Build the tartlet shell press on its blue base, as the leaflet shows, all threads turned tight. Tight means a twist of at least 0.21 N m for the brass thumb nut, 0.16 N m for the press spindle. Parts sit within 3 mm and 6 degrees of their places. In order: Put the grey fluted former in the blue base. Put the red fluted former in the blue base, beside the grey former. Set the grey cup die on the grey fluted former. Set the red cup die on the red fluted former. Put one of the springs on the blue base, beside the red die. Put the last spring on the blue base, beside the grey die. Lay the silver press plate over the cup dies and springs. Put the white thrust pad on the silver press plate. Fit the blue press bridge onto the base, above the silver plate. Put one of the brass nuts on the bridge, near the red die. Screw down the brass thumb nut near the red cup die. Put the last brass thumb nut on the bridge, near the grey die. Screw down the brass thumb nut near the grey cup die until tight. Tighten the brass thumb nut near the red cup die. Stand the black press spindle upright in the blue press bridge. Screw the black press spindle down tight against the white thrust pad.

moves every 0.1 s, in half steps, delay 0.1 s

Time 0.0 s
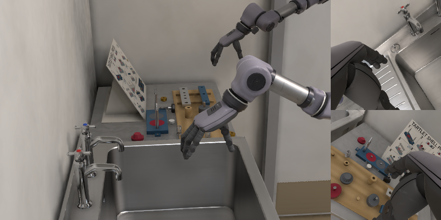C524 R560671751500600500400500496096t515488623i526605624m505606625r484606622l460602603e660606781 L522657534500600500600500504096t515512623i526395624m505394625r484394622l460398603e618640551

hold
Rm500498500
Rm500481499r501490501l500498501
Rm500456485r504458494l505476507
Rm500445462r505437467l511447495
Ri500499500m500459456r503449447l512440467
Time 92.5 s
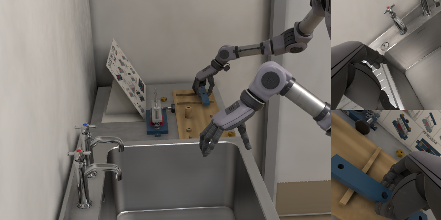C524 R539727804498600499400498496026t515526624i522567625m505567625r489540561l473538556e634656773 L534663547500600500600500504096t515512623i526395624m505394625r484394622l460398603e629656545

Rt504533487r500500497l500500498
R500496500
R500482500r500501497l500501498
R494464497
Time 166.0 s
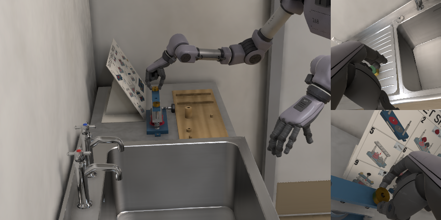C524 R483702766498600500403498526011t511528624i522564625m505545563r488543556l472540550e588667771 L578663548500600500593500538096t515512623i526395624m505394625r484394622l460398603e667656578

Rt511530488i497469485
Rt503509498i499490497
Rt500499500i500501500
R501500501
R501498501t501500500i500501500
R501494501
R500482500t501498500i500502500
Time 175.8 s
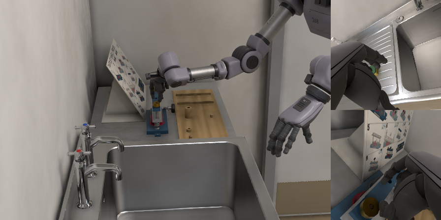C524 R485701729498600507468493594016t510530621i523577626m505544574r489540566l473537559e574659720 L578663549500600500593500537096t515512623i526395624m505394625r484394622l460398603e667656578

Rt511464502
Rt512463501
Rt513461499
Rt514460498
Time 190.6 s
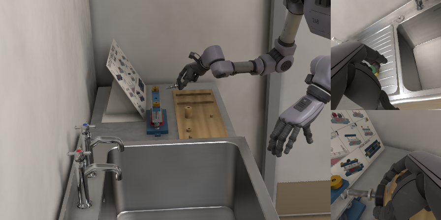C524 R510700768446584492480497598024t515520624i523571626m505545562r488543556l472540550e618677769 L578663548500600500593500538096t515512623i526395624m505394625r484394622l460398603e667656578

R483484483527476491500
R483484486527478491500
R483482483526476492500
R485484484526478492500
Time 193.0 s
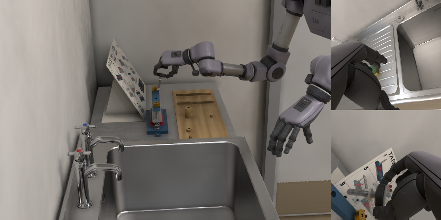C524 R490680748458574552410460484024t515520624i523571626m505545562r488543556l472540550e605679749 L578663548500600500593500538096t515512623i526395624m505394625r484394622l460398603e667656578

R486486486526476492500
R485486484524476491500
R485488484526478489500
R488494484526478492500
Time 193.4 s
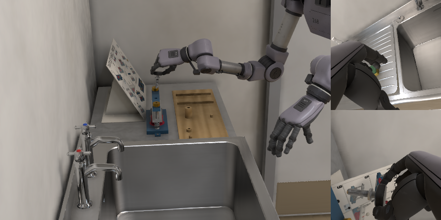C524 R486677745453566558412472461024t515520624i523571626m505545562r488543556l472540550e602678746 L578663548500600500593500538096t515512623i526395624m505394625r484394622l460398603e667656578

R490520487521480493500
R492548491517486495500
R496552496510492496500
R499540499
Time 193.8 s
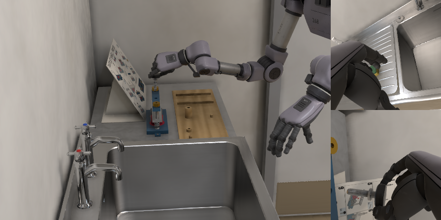C524 R484683743449559562417483447024t515520624i523571626m505545562r488543556l472540550e603678746 L578663548500600500593500538096t515512623i526395624m505394625r484394622l460398603e667656578

R500520500
hold
hold
R500500500
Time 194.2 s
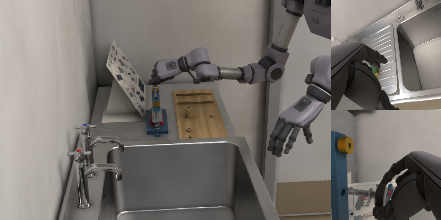C524 R484687743448559562417484446024t515520624i523571626m505545562r488543556l472540550e604678746 L578663548500600500593500538096t515512623i526395624m505394625r484394622l460398603e667656578

hold
R499502501501500499500
R500504503504500499500
R500508503504500499500t502520495
R500514500
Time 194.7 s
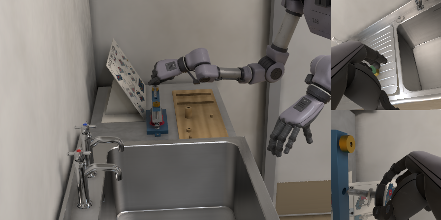C524 R484688743449559563417486446024t515520624i523571626m505545562r488543556l472540550e604678746 L578663548500600500593500538096t515512623i526395624m505394625r484394622l460398603e667656578

R500516500
R500516500
hold
hold
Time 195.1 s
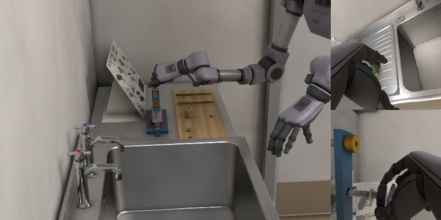C524 R483690743449558563417485446023t512520624i523571626m505545562r488543556l472540550e604678746 L578662548500600500593500538096t515512623i526395624m505394625r484394622l460398603e667656578

R504510501t506519496
hold
R504508501
R501496501t507519496i498479494
R500486500500498500500
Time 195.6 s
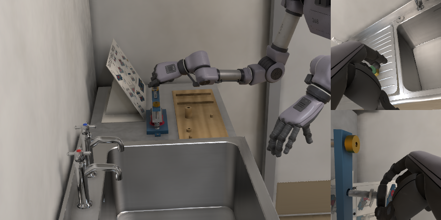C524 R484689743449558563417485446023t512520624i523571626m505545562r488543556l472540550e604679746 L578663548500600500593500538096t515512623i526395624m505394625r484394622l460398603e667656578

R497480500
R497480500
R500488500
R500494500
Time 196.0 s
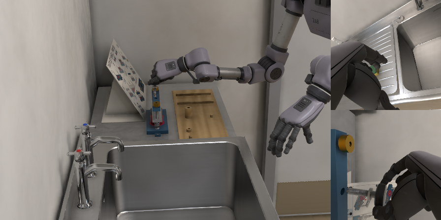C524 R483686743448558562418485445024t516520624i523571626m505545562r488543556l472540550e603678746 L578663548500600500593500538096t515512623i526395624m505394625r484394622l460398603e667656578

hold
hold
R503506500
R504514501501500499500
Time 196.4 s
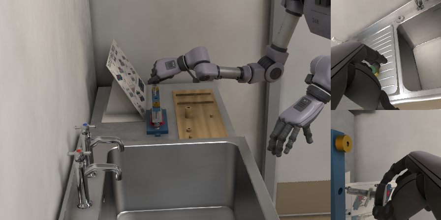C524 R483686743448558563418485445024t516520624i523571626m505545562r488543556l472540550e603678746 L578662548500600500593500538096t515512623i526395624m505394625r484394622l460398603e667656578

R503518500t502520496
R500516500
R500514500
R501514501
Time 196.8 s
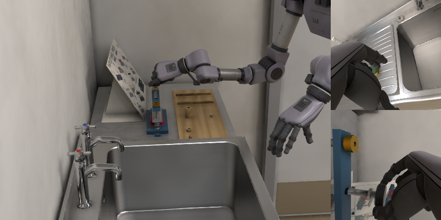C524 R484689743448558563418486445024t515520624i523571626m505545562r488543556l472540550e604679746 L578663548500600500593500538096t515512623i526395624m505394625r484394622l460398603e667656578

hold
hold
hold
hold
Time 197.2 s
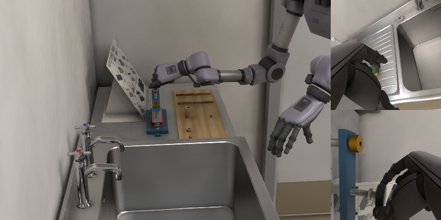C524 R484691743448558563418486445024t515520624i523571626m505545562r488543556l472540550e605679746 L578663548500600500593500538096t515512623i526395624m505394625r484394622l460398603e667656578

hold
hold
hold
hold
hold
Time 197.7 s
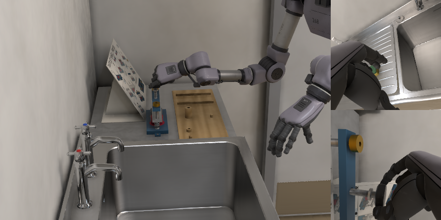C524 R484691743448558563418486445024t515520624i523571626m505545562r488543556l472540550e604679746 L578663548500600500593500538096t515512623i526395624m505394625r484394622l460398603e667656578

hold
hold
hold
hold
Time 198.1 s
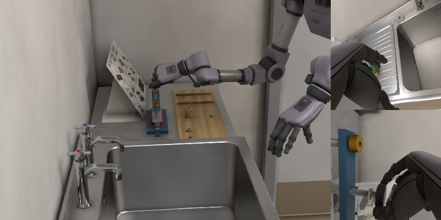C524 R484691743448558563418486445024t515520624i523571626m505545562r488543556l472540550e604679746 L578663548500600500593500538096t515512623i526395624m505394625r484394622l460398603e667656578

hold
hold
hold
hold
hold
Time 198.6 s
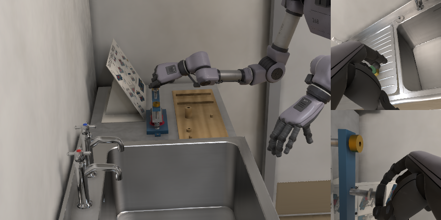C524 R484691743448558563418486445024t515520624i523571626m505545562r488543556l472540550e604679746 L578663548500600500593500538096t515512623i526395624m505394625r484394622l460398603e667656578

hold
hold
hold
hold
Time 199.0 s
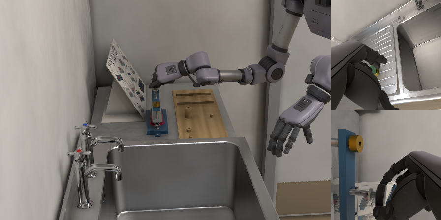C524 R484691743448558563418486445024t515520624i523571626m505545562r488543556l472540550e604679746 L578663548500600500593500538096t515512623i526395624m505394625r484394622l460398603e667656578

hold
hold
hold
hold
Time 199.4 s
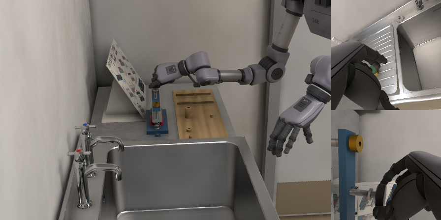C524 R484691743448558563418486445024t515520624i523571626m505545562r488543556l472540550e604679746 L578663548500600500593500538096t515512623i526395624m505394625r484394622l460398603e667656578

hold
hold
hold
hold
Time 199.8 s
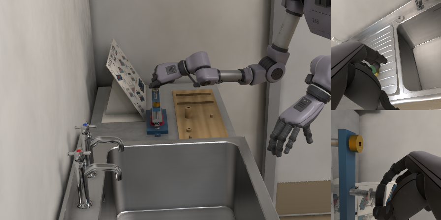C524 R484691743448558563418486445024t515520624i523571626m505545562r488543556l472540550e604679746 L578663548500600500593500538096t515512623i526395624m505394625r484394622l460398603e667656578

R500510500
R500520500t502520496
R500524500
R500522500
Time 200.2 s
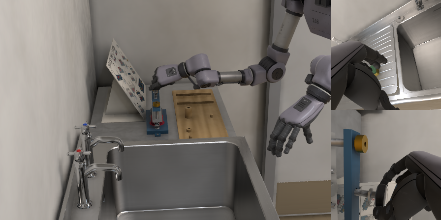C524 R484694743448558563418486445024t514520624i523571626m505545562r488543556l472540550e605679746 L578663548500600500593500538096t515512623i526395624m505394625r484394622l460398603e667656578

R500520500
R500518500
R500512500
hold
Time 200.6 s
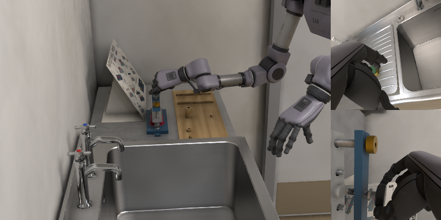C524 R484698743448558563418486445023t514520624i523571626m505545562r488543556l472540550e605679746 L578662548500600500593500538096t515512623i526395624m505394625r484394622l460398603e667656578

hold
Rt503515497i499484496
Rt501505499i500495499
Rt500499500i500501500
hold
R500498500t500499500
R499496501t500499500i500501500
R499498501497502497500t500497500i500502500
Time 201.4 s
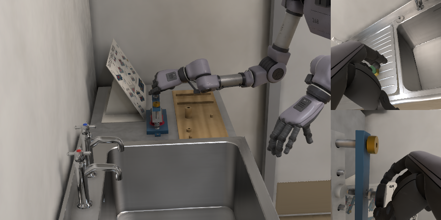C524 R484698743448558563418486445027t513518624i523574626m505545562r488543556l472540550e605679746 L578663548500600500593500538096t515512623i526395624m505394625r484394622l460398603e667656578

R499500501493502493500t501494500i501507500m500499503r500499503l500499503
R499498501486500488500i501507500m500499506r500498506l501498505
R499498504480500486500i500505500r500498506l501497506
R497496506476500481500i500501500m500500506r500499506l500499505
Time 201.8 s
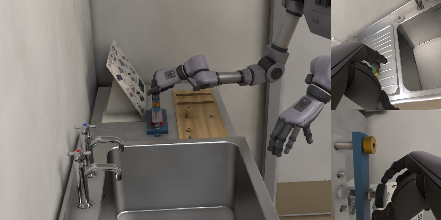C524 R484698743454568557416487447035t514512624i524581626m505544567r489541561l473538555e603678748 L578663548500600500593500538096t515512623i526395624m505394625r484394622l460398603e667656578

R496496504473498478500m500500505l500500504
R496494504473498478500m500499505r500500503
R499496504473500478500t501500500
R499496504473500478500
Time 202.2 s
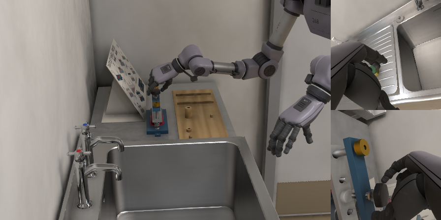C524 R484698744466584541415491448035t515512624i524581626m505543573r489540565l473538559e597675754 L578663548500600500593500538096t515512623i526395624m505394625r484394622l460398603e667656578

R496496504473500478500m500500501
R494496506472500480500
R496496507472500480500
R497498506472500477500
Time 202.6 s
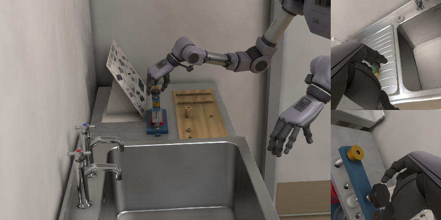C524 R483697744480595523414494450035t515512624i524581626m505543574r489540566l473538559e590671762 L578663548500600500593500538096t515512623i526395624m505394625r484394622l460398603e667656578

R496498504473500478500
R496496504475500480500
R497498506478500483500
R499498504483500488500
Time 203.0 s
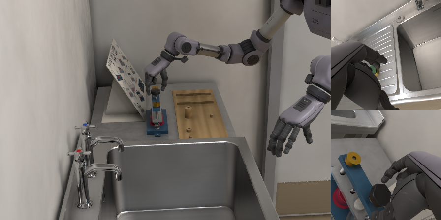C524 R483697744495600505413498450035t515512624i524581626m505543574r489540566l473538559e584665768 L578663548500600500593500538096t515512623i526395624m505394625r484394622l460398603e667656578

R500500503489500491500
hold
hold
hold
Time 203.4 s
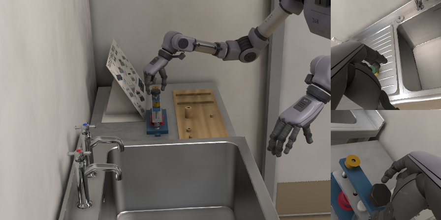C524 R483697744499600500413499450035t515512624i524581626m505543574r489540566l473538559e583664770 L578663548500600500593500538096t515512623i526395624m505394625r484394622l460398603e667656578

hold
hold
R507500510499500501500
R515500521
R512500533
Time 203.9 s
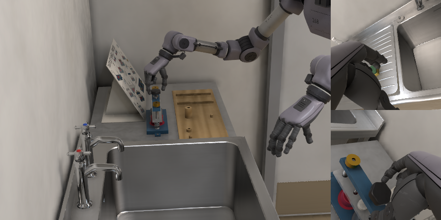C524 R485697747498600499413498450037t515512624i524583626m505543574r489540566l473538559e584664773 L578663548500600500593500537096t515512623i526395624m505394625r484394622l460398603e667656578

R506502535
R509502536i499493499
R519502534i499490499
R528504523i499487499
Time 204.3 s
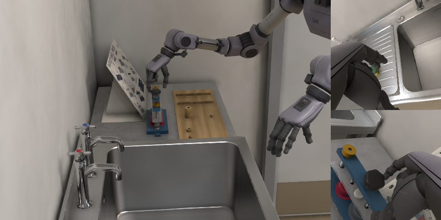C524 R486697753498600499413498451039t515512624i524589625m505543574r489540566l473538559e586662779 L578662548500600500593500538096t515512623i526395624m505394625r484394622l460398603e667656578

R534504512i499486500
R535504496i499489500
R533504482
R522502473499498499500i500499500
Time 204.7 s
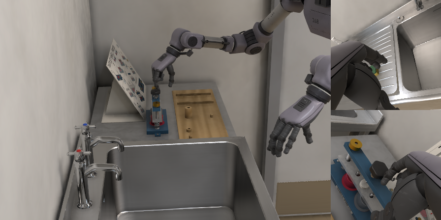C524 R493697754498600499413498451031t515512624i523573625m505543574r489540566l473538559e592661787 L578663548500600500593500537096t515512623i526395624m505394625r484394622l460398603e667656578

R512500469i500503500
R503500463i501506501
R494502462i501509501
R481502466i501512501
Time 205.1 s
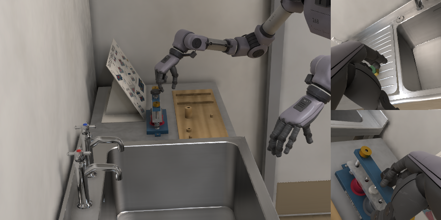C524 R495697747499600499413498450029t515512624i523569624m505543574r489540566l473538559e593664781 L578663548500600500593500537096t515512623i526395624m505394625r484394622l460398603e667656578

R471502475i502514501
R465500492i502515501
R465498506i501513501
R471500516
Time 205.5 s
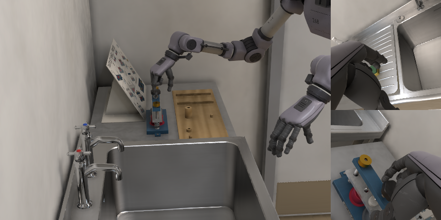C524 R488697744499600499414498450037t515512624i524586626m505543574r489540566l473538559e587665774 L578663548500600500593500538096t515512623i526395624m505394625r484394622l460398603e667656578

R478502524
R488500531i500499500
R497500537i500496500
R508502537i500494500
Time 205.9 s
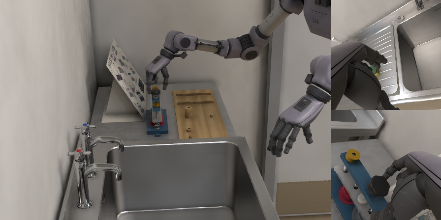C524 R485697750499600499413498450040t515512624i524590626m505543574r489540566l473538559e585662777 L578662548500600500593500538096t515512623i526395624m505394625r484394622l460398603e667656578

R518502533i499491500
R527502522i499489500
R532504510i499487500
R534504495i499488499
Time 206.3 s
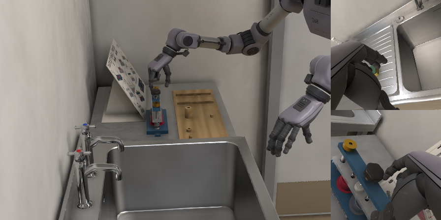C524 R488697756498600499413498451038t515512624i524585626m505543574r489540566l473538559e588661783 L578663548500600500593500537096t515512623i526395624m505394625r484394622l460398603e667656578

R534504481i499492499
R526502469i500497500
R515502463i500501501
R503502460i501505501
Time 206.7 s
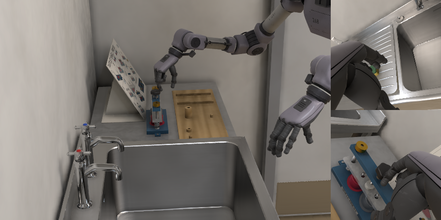C524 R495698752499600499413498450030t515512624i523571625m505543574r489540566l473538559e593662785 L578663548500600500593500538096t515512623i526395624m505394625r484394622l460398603e667656578

R494502459i501508501
R482502464i501512501
R472502474i502516502
R465502490i502519502
